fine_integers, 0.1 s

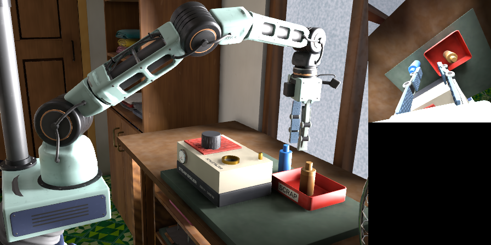R 651 -101 156, 0 1 -100, -35 -94 -1, 51. Base. Camera -77 -858 494, 42 87 -28, 90 -43 0
65133,-10128,15562,-30820,5630,56,5079,0,0,0

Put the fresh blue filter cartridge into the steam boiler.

66507,-5963,15626,-30971,4744,54,5361,-3,1,0
